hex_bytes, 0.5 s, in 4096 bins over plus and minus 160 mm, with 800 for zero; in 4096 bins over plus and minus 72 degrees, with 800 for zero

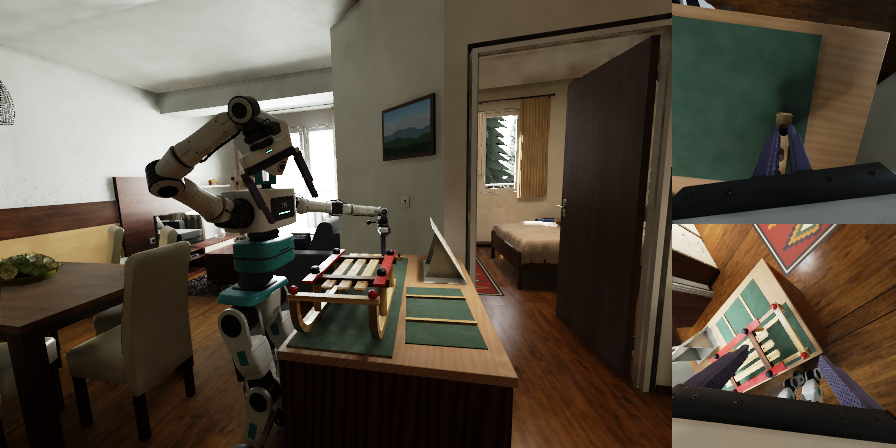R -117 58 810, 35 91 22, -78 42 -47, 128. L 272 454 1858, 0 100 0, 0 0 100, 14. Base. Camera 504, -1 14 99, 100 5 0

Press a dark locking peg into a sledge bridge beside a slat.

80080080080080080000084C5B05857FC8088A0FF4800800800
